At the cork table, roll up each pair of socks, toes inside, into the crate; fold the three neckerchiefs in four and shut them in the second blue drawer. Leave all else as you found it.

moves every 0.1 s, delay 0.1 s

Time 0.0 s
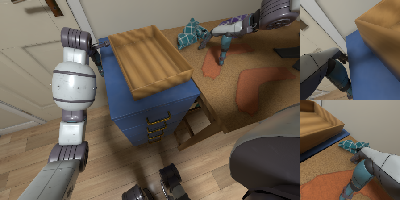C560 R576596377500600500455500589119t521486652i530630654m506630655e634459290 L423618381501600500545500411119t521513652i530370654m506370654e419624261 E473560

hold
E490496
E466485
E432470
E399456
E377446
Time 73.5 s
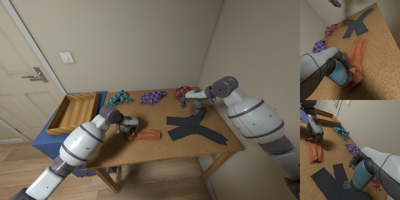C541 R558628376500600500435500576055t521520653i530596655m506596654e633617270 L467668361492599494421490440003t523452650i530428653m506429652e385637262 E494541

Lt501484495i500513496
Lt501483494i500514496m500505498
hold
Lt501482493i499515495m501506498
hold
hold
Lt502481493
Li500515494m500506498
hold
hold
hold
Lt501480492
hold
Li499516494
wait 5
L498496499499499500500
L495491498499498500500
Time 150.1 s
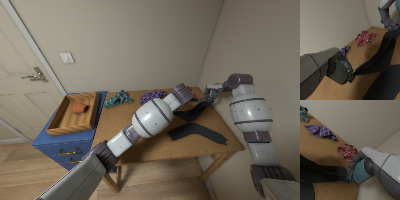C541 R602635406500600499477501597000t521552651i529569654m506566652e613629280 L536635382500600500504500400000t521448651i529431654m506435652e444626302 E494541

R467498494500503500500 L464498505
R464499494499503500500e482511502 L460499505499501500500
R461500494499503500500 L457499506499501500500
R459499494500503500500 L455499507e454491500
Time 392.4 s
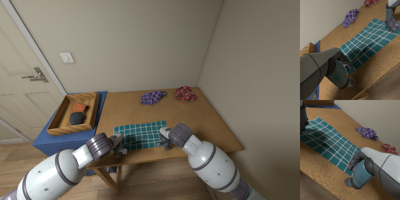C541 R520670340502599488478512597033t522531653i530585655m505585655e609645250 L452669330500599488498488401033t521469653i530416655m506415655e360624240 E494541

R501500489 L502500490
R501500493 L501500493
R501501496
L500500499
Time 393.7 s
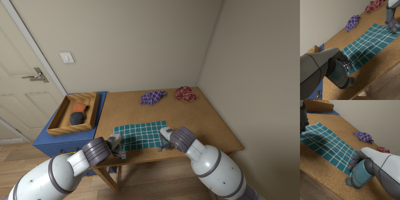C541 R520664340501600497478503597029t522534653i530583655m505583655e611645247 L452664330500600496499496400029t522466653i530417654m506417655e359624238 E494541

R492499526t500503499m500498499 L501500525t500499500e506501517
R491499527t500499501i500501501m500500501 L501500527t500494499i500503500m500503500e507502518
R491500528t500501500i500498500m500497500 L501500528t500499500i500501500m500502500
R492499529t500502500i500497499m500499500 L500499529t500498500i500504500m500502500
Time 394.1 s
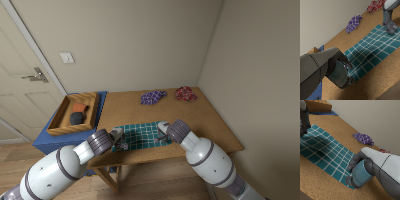C541 R517664350501600497478503597023t522537653i530581655m505581654e605646255 L453664340500600496498496400025t522464653i530418654m506420655e362625244 E494541

R493500528t500509498i500493498m500496499 L500500528t500499500i500501500m500501500
R496502526t500501500i500498500m500498500 L498502527501500500500t500502501i500499501m500501500
R497503523t500502500i500499500 L499503523t500500501i500501501m500501500
R498504518t500496501i500503501 L498504518t500496499i500503499m500502499
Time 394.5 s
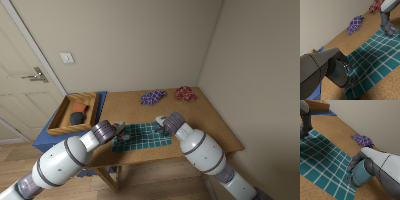C541 R514664361501600497478504597015t522542652i530576653m505578654e600646263 L453664351500600496498496400020t522462653i530421654m506422654e366626251 E494541

R498504513t500500501i499500500 L499505512t500499500i500502500m500501500
R499504506t500498500i500501500 L499503506i500501500
Rt500499500 L500501502
hold
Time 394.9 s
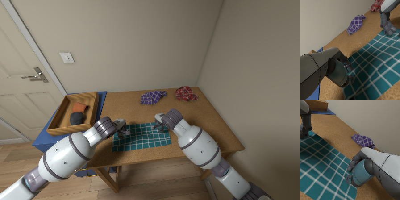C541 R513666367501600497478503597018t522539653i529577654m505577654e598646266 L452666357500600496498496400018t521461653i530422655m506423654e367626254 E494541

hold
R500502500 L500502500
R500504500 L499503500
R500506500 L500505499
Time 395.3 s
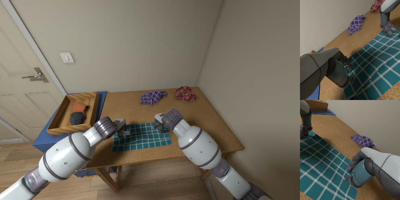C541 R513666367501600497478503597019t521538653i530578654m505577654e598646266 L452666357500600497498497400018t521461653i530422655m506423654e367627254 E494541

R500506499 L500506498
R500507499 L500507498
R500508499 L500506499
R500506500 L500505500501500499500
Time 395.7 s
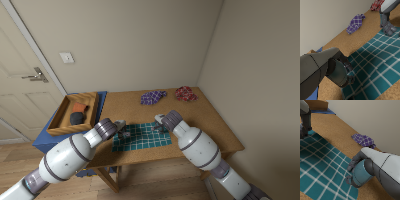C541 R513669367501600497478503597019t521538653i530578654m505577654e598646265 L452668357500600497498497400018t521461653i530422655m506423654e367627253 E494541

R500504500 L500504500
hold
R500501500
hold
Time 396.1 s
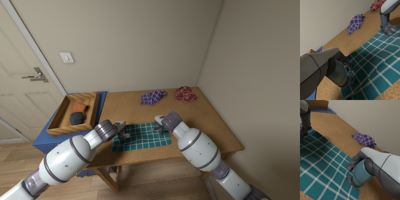C541 R513671367501600497478503597019t521538653i530578654m505577654e598646264 L452670357501600497498497400018t521461653i530422655m506423654e367628252 E494541

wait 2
R500501500 L500501500
hold
R500502500 L500502500
L500502500
R500502500
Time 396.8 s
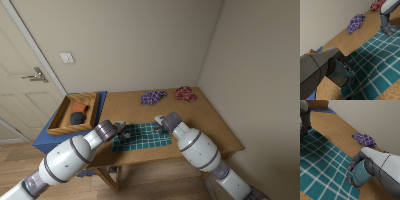C541 R513671367501600497478503597019t521538653i530578654m505577654e598646264 L452670357501600497498497400018t521461653i530422655m506423654e367628251 E494541

L500501500
Rt500502500
Rt500506499i500498500m500498500
hold
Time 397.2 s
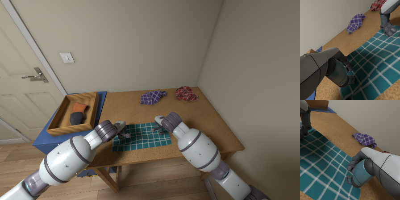C541 R513671367501600497478503597018t522539653i530578654m505577654e598647264 L452671357501600498498498400018t521461653i530422655m506423654e367628251 E494541

hold
Ri500499500m500498500
Rt500499500m500499500 L500501499t500502500i500499500m500498500
R500500499t500498501i500501500m500501500 Lt500503500i500497499m500497500
R501500498t500496501 L500501498t500501500i500498499m500498500
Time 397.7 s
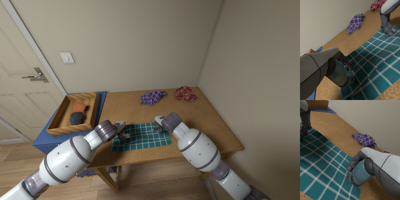C541 R513671367501600497478503597011t522544652i530576654m506575654e598647264 L452671357501600498498498400019t521462653i530422655m506423654e367628251 E494541

R501500497t500492501i500505500m500506500 L500501497t500504500i500495500m500496500
R501500497t500496500i500501500m500502500 L500501496t500502500m500498500
R501501497t500493500i500504500m500505500 L500501496t500507500i500493500m500495500
R501501497t500497500i500501500m500502500 L500501497t500503500i500496500m500498500
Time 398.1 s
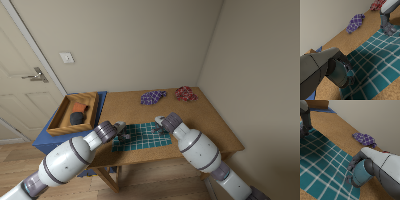C541 R513671366501600497478503597021t521538653i530579654m505579654e598647263 L452671355501600498498498400026t521465653i530418654m506418654e367628250 E494541

R501500497t500495500i500505500m500505500 L500501497t500505500i500494500m500496500
R501501497t500498500 L500501497t500502500m500498500
R501501497t500495500i500506500m501506500 L500501497t500505500i500493500m500495500
R500501497t500498500i500502500m500502500 L500501497t500502500i500495501m500498500
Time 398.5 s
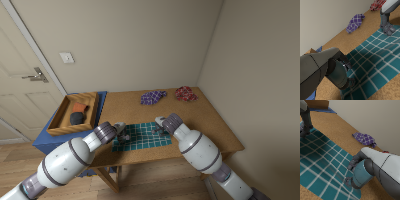C541 R514671364501600497478503597029t521533653i530583654m505583654e599647262 L452671354501600498498498400035t521469653i530413654m506415654e367628249 E494541

R500501497t500495501i500505501m500505501 L500501497t500505500i500493501m500495500
R500501497t500497501i500503501 L500501497t500502500i500495501
R501501497t500495500i500507500m500507500 L500502497t500505500i500492500m500495500
R501501497t500499500i500503500m500503500 L500502498t501502500i500495500m500499500
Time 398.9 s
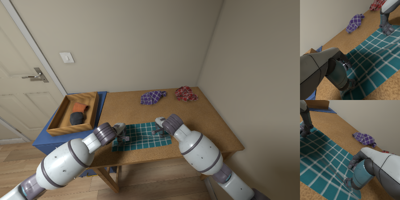C541 R514671363501600498478503598038t521529653i530587655m506587655e599647261 L452671353501600498498498400044t521473653i530408655m506410654e366628249 E494541

R501501498t500497500i500506500m500506500 L500501498t501505500i501493500m500496500
R500501498i500503501 L500501498t500502500i501496500m500498500
R500501498t500495500i500506500m500507500 L500501498t500505500i501493500m500495500
R501501497t500498499i500504500m501503500 L500501498t500502500i500496500m500498500
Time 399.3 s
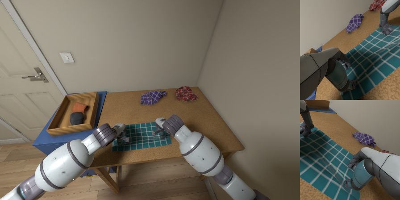C541 R514671362501600498478503598045t521526654i530592655m506593654e600647260 L452671352501600498498498400053t521477653i530403654m505406654e366628248 E494541

R501501497t500496500i500506500m501505500 L500501497t500505500i500494500m500495500
R500501498m500502500 L500501497t500502500i500497501m500498500
R500501498t500494500i500507500m500505500 L500501497t500505500i500494500m500496500
R500501497t501497500i500505500m500503500 L499501498t500502500i500498500m500499500
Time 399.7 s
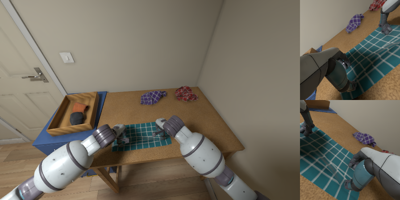C541 R515671361501600498478503598054t521523653i530597655m506598654e600647260 L452671350501600498498498400061t521481653i530398654m505402654e366628247 E494541

R501501497t501495500i500507500m500506500 L499501497t500505500i500495500m500495500
R500501497m500503501 L500501497t500502500i500498500m500498500
R500501498t500494500i500507500m500506501 L500501497t500505500i500496500m500495500
R500501498t500497500i500504500m500503501 L500502498t500502500i500499500m500498500
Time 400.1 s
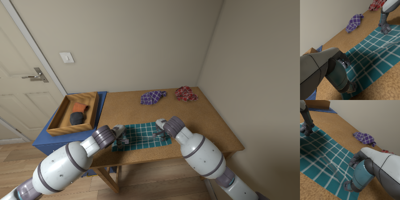C541 R515671360501600498478503598064t522518653i530603655m506602654e601647259 L452671349501600498498498400069t521485653i530394655m505398654e365628246 E494541

R501502497t500495500m500506500 L500502498t500505500i500496500m500495500
R501502497t500497500i500498500 L500501497t500502500i500499500m500498500
R500502497t500494500i500501500m500508500 L500501497t500505500i500497500m501495500
R500501498t500497500i500499500m500505500 L500501497t500502500i500500501m501497500
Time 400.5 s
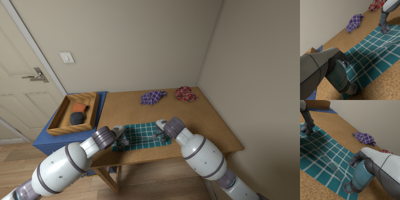C541 R515671358501600498478502598073t521513653i530607655m506607654e602647258 L452671348501600498498498400076t521489653i530390654m505394654e365628245 E494541

R500501498t500495500i500503500m500507500 L500501497t500505500i500497500m501494500
R501501498t500493500i500506500m500510500 L500501497t500507500i500494500m500491500
Rt500490500i500510500m500514500 Lt500510500i500491499m500490500
Rt500491500m499513500 Li500492500m500491500
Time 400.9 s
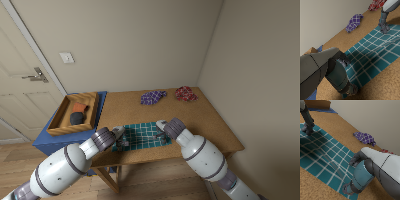C541 R515671357501600498478503598083t521507653i530609655m506613654e602647257 L452671347501600498498498400086t521494653i530386655m506389654e364627244 E494541

Ri500505500m499510500 Li500496500m500493500
Li500502500m499494500
Rm500502500 Li500504500
Rm500500501
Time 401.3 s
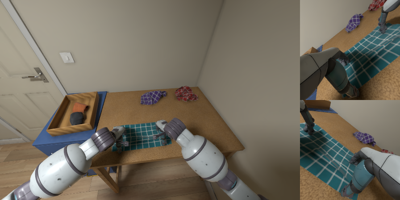C541 R515671357501600498478502598102t521498653i530617655m505624654e602647257 L452671347500600498498498400100t521501653i530381654m506382654e364627244 E494541

Rm501498501
Rm501497501 Lm500498500
Rm501496501 Lm500499501
R499500500t500501500i500499500m500498500 L500500501499500500500t501499500i500502500m500502500
R499495500497502500500m500495500 L500495501497498500500
R499490500495504500500t500503500i500497500 L500491501495497500500t500497500i500503500m500503500
R500486502494505500500i500498500m500495500 L500488502494495500500t500497500m500501500
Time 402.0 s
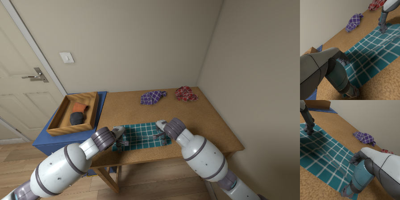C541 R515671357501600497479503598100t521499653i530617655m506622654e602647257 L452670346500600496499496400098t521501653i530384654m506382654e365628245 E494541

R500487500494504499500t500504500i500496500m500495500 L500490501494495501500t500491501i500506501m500503501
R501492495t500503500m500495500 L500493498t500498500i500503500m500503500
R502496488499501499500t500504500i500495500m500495500 L501495494t500496500i500505500m500505500
R504499480t500504500i500496500m500495500 L501497490m500505500
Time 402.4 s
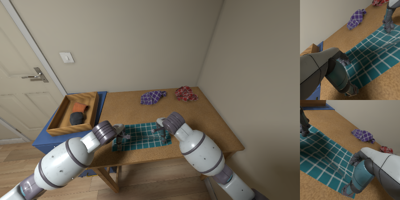C541 R515666356501599490484510598091t521503653i530613655m506615654e598647261 L452666346500599489505489401088t522495654i530388655m506385655e367628249 E494541

R504499478t500504500i500495500m500495500 L502498489t500496500i500505500m500505500
R504500480t500504500i500496500m500495500 L501499490t500496500m500505500
R503502485t500504500i500496500m500495500 L501501493t500496500i500503500m500505500
R501507492t500501500i500499500m500499500 L500505497t500496500i500503500m500501500
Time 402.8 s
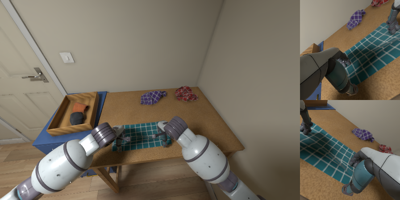C541 R517665348501600490485510598081t521507653i530608655m506609654e601648256 L453665342500599490505490401080t521492653i530393655m506391654e366628248 E494541

R500510497t500507500i500495500m500498500 L500509499t500501500i500501500m500501500
R500511500t500501500i500499500 L500511500t500499500i500502500m500501500
R500509500t500503500i500498500m500498500 L500509500i500499500
R500506500t500499500i500502500m500499500 Lt500499500
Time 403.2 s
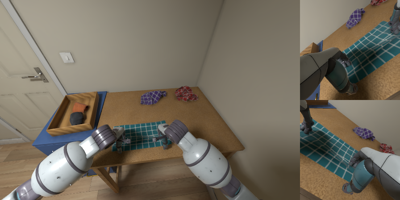C541 R517668346502599490485510598073t522512653i530604655m506606654e602648252 L453668341500599489505489401076t521490653i530395655m506393655e366629246 E494541

Rt500499500 L500501500i500499500m500501500
hold
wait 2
R500501500 L500501500
hold
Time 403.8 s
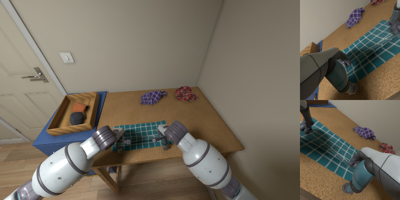C541 R517670346502599490485510598074t522511653i530605655m506606654e602648252 L453669341500599489505489401075t522489653i530395655m506394655e366629245 E494541

R500502500 L500502499
hold
R500502499
L500502500
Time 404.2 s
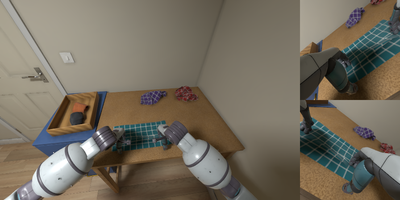C541 R517670346502599490485510598074t522511653i530605655m506605654e602648252 L453670341500599490505490401075t522489653i530395655m506394655e366629245 E494541

hold
R500501500 L500501500
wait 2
R500501499 L500501498
R501501496 L501501494
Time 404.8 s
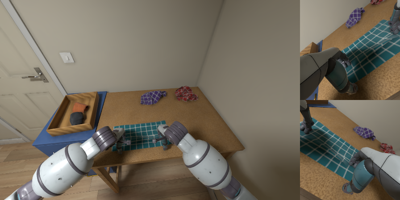C541 R517670346501600490485510598074t522511653i530605655m506606654e602648251 L453670341500599490505490401075t522489653i530395655m506394654e366629245 E494541

R501501492 L501501490
R501501490 L501500488
R501500490 L501500488
R501500490 L502500488
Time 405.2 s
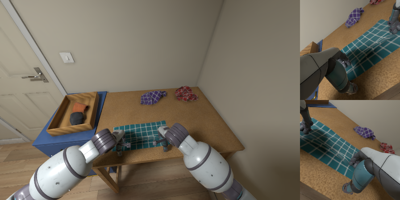C541 R518670343501600490485510598075t522511653i530606655m506606654e603648250 L453670338500599490505490401075t522489653i530394655m506394654e366629243 E494541

R501500491i500499500 L502500489
R501501491i500499500 L501500489
R501501491 L501501489
R501501490 L502501488m500501500
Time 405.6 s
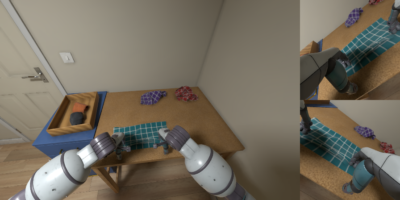C541 R518670339501600490485510598074t521511653i530606655m506606654e604648247 L453670333500599490505490401075t522489653i530394655m506394655e365629240 E494541

R501501490i500498500 L502501488
R501501491 L501501488
R501501491 L501501488
R501500491 L501501488i500501500
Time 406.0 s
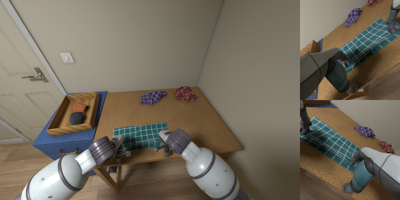C541 R518670336501600490485510598074t521511653i530605655m506606654e606648244 L454670328500599490505490401075t522489653i530394655m506395654e364629237 E494541

R501500490 L501500489
R501501490 L501500489
R501501492 L501500490
L501501494
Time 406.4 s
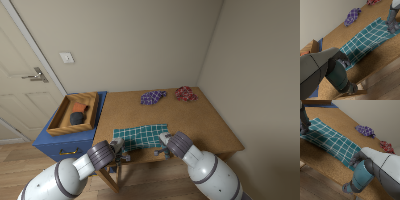C541 R519670332501600490485510598074t521511653i530605655m506606654e607648241 L454670324500599490505490401074t522489653i530394655m506395654e363629234 E494541

Lm500499500
Ri501500500
hold
R500498500m500499500 L500498500i500501500m500501500
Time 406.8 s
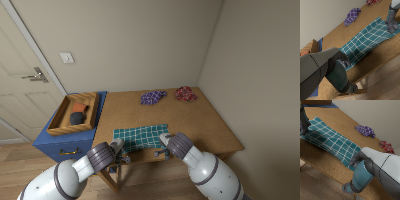C541 R519670331502599490485510598074t521511653i530605655m506606654e607648240 L455670323500599490505490401074t522489653i530395654m506395654e363629233 E494541

R500491499500500500500 L500491500500500499500m500501500
R500485500501500501500t500502500i499498500m500497500 L500486500501500499500t500498500i500503500m500502500
R499483501502500501500t500503500m500499500 L500484501502500499500t500497500m500501500
R499487503502500500500t500500499i499499500 L500487503503500500500t500499500i500501500
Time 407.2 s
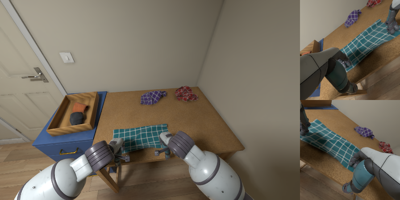C541 R519666331501600491485509598072t522511653i530604655m506604654e607648241 L455666323501600491505491401072t522489653i530396654m506396654e362628234 E494541

R497490508503500500500t500502500i500497500m500497500 L500490510503500500500t500497500i500503500m500504500
R495494515503500500500t500504500i500495500m500495500 L500494517503500500500t500496500i500505500m500505500
R494496521503500501500t500505500 L499496524503500500500i500505500m500505500
R494498524503500501500t500505500i500495500m500495500 L499498527503500500500t500496500i500505500m500505500e504501514
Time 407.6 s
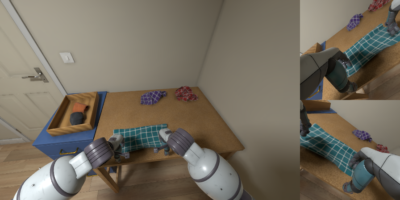C541 R517662335501600495485505599065t522515653i530600655m506600654e606648244 L455662328501600495505495400065t522485653i530400655m506400654e363628236 E494541

R495498525503500501500t500504500i500495500m500495500 L499499527503500500500t500496500i500505500m500505500e504500515
R496500524503500500500t500504500i500495500m500495500 L498500525503500500500t500496500i500505500m500505500
R497502524t500504500m500496500 L497502524t500496500
R497505521t500504500 L498505522t500496500
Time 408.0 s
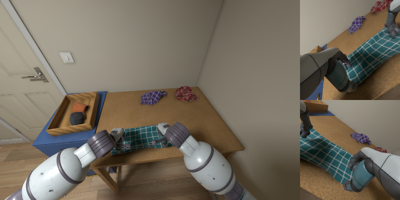C541 R516662345500600499485501599054t522519653i530594655m506595654e602649250 L454662338501600499505499400055t522481653i530406655m506406654e364628241 E494541

R498505517t500504500i500497500 L499505517i500502500m500501500
R499504511t500499500i500499500 L499504511t499500500i500501500
Rt499500500 Lt499500500
Lt500499500i500499500
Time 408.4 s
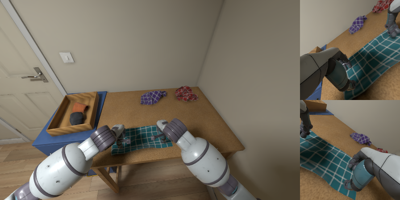C541 R515664352500600499485501599050t522522653i530592655m506593654e600649254 L454663345501600499505499400050t521478653i530408655m506407654e366629244 E494541

Rt500501500
R500500500t500501500i500501500 L500500500
L500501500
R500503500 L500503500
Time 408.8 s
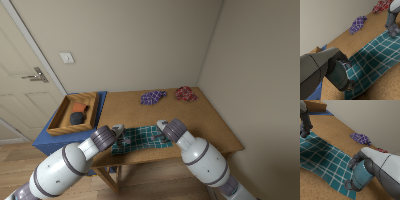C541 R515663352500600499485501599050t521522653i530593655m506593654e600649254 L454663345501600499505499400050t521477653i530407655m506407654e366629245 E494541

R500505500 L500505499
R500507499 L500507498500500501500
R500508499 L500507497
R500509499 L500508497
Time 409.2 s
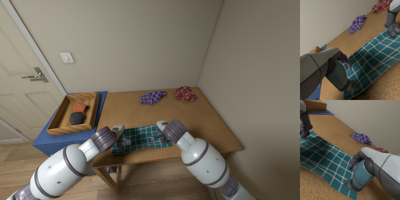C541 R515665352500600499485501599050t521523653i530593655m506593654e600649253 L453665344500600499505499400050t521477653i530407655m506407654e367630244 E494541

R501509499 L500508498
R500509499 L500508498
R500508499e504499497 L500507498501499500500
R500506499 L500506498
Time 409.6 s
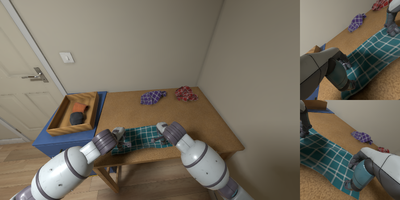C541 R515669351500600499485501599050t521523653i530593655m506593654e600649251 L453669343500600499505499400050t521477653i530407655m506407654e367630242 E494541

R501504500 L500504499
hold
hold
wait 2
R500501500 L500502500
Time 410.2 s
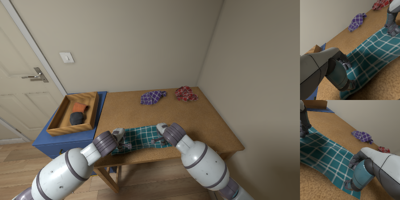C541 R515671351500600499485501599050t521523653i530593655m506593654e601649251 L453670343500600500506500400050t521477653i530407655m506407654e367631241 E494541

R500503500 L500503500
R500504500 L500503500
R500503500 L500503500
R500504500
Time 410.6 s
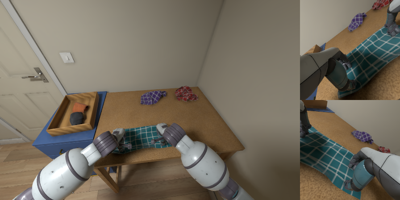C541 R515671351500600499485501599050t521523653i530593655m506593654e601649251 L453671343500600500506500400049t522477653i530407655m506407654e367631241 E494541

L500502500t499500500
R500503500
Ri501500500
Rt500501500 Lt499501500
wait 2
Rt500499500i500502500m499502500 Lt499504500i500498500m500497500
R499503501t500498500m499503500 L499502502i500497500
R499503502t500497500i500503500m500504500 L499503503t499505500
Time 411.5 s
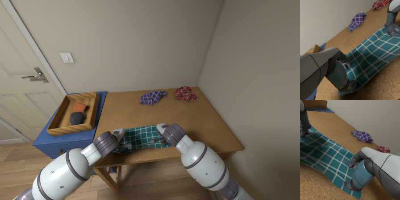C541 R515671351500600499485501599050t521523653i530593655m506593654e601649251 L453671343500600500506500400050t522477653i530407655m506407654e367631241 E494541

R500502503t501496500i500504500m500505500 L499502504t499507500i500495500m500496500
R500502503t501496500i500505500 L499502504
R500503503t501494500i500507500m500507500 L500502504t499509500i501492500m500493500
R499503503m500505501 L500502503t499506500i501494500m500497500
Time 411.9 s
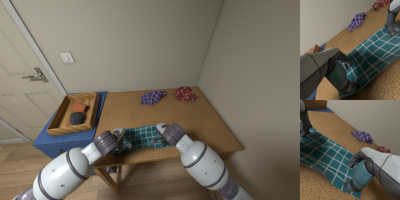C541 R515671352500600499485501599056t521520653i530595654m506597654e601649251 L453671344500600500506500400058t521482653i530404654m506403654e368631242 E494541

R499503503t501493500i500509500m500507501 L500502503t499508500i501491500m500493500
R500502503i500509500m500506501 L499502503499501500500t500507500i500491500m500496500
Rt500495500i500508500m500507501 Lt500507500i500491500
Rt500499500i500503500 L499502502500500500500i500492501
